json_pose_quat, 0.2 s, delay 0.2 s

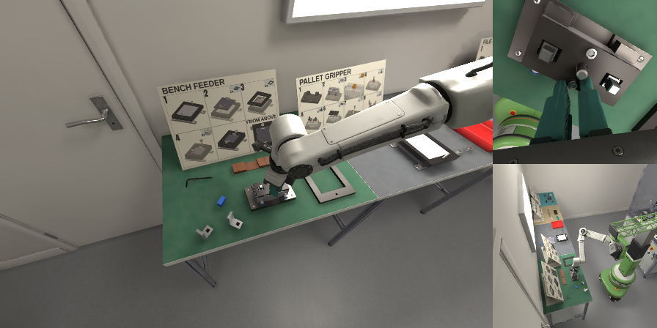R 764 -32 72, 0 0 -100, 55 -83 0, 14. Base. Head -22 50. Camera 513 167 569, 59 -23 -77, -37 -93 0
{"arm": {"position": [0.764, -0.032, 0.072], "rotation": [0.001, 0.958, 0.288, 0.001], "gripper": 0.014}, "base": [0.000, 0.000, 0.000], "head": [-0.377, 0.881]}

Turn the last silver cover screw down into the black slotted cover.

{"arm": {"position": [0.765, -0.034, 0.072], "rotation": [0.000, 0.922, 0.387, 0.000], "gripper": 0.000}, "head": [-0.379, 0.879]}
